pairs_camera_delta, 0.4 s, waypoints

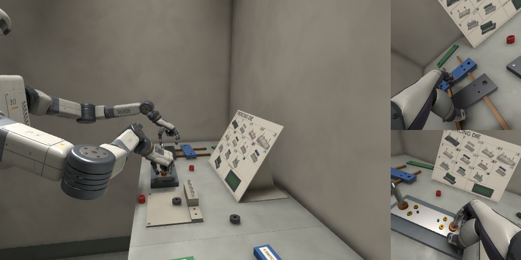R -127 168 982, -3 82 57, 99 -6 14, 21, tips 15 21 124, 15 72 126, 6 43 74, -10 40 66, -21 39 59. L -148 69 1337, 2 98 21, -99 5 -12, 68, tips 15 -7 125, 24 -91 126, 6 -90 125, -10 -40 65, -21 -39 59. Base. Camera 1209, 0 -98 -22

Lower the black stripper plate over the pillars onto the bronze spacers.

R: position x=+0 y=+0 z=+0 grip=-1 thumb thumb_x=+1 thumb_y=+0 thumb_z=+0 index index_x=+0 index_y=+0 index_z=+0 middle middle_x=+0 middle_y=+0 middle_z=+0 ring ring_x=+0 ring_y=+0 ring_z=+0 little little_x=+0 little_y=+0 little_z=-1 | L: position x=+8 y=+20 z=+7 rotation rx=+0.6 ry=-1.6 rz=-0.8 grip=+2 thumb thumb_x=+0 thumb_y=+3 thumb_z=+0 index index_x=+0 index_y=+1 index_z=+0 middle middle_x=+0 middle_y=+1 middle_z=+0 ring ring_x=+0 ring_y=+0 ring_z=+1 little little_x=+0 little_y=+0 little_z=+1 | base forward=+0 left=+0 turn_left=+0.0
